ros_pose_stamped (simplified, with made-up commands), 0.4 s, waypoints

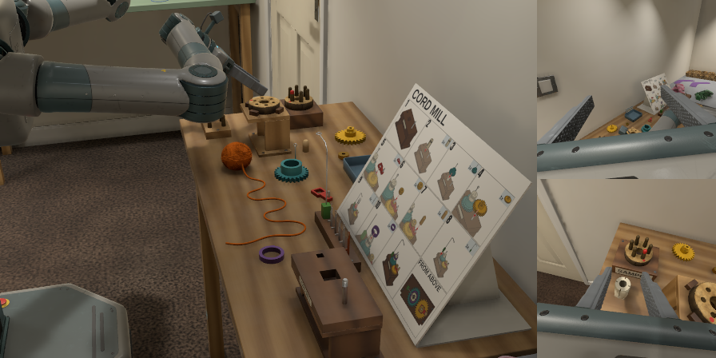R 686 84 100, 76 8 -64, 11 -99 0, 56. L 499 160 469, 68 -73 -7, -72 -68 12, 128. Base. Camera 345 -1625 727, 19 87 -46, 98 -22 -2
right_pose: {position: {x: 0.6862, y: 0.0838, z: 0.0996}, orientation: {x: -0.906, y: -0.048, z: -0.421, w: 0.023}}
right_gripper: {position: 0.0557}
left_pose: {position: {x: 0.4994, y: 0.1601, z: 0.4689}, orientation: {x: 0.688, y: -0.250, z: 0.606, w: 0.311}}
left_gripper: {position: 0.1280}
base: {forward: 0.0000, left: 0.0000, turn_left: 0.000}

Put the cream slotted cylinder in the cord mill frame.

right_pose: {position: {x: 0.6860, y: 0.0881, z: 0.0547}, orientation: {x: -0.904, y: -0.053, z: -0.424, w: 0.023}}
left_pose: {position: {x: 0.4993, y: 0.1600, z: 0.4689}, orientation: {x: 0.687, y: -0.251, z: 0.607, w: 0.311}}
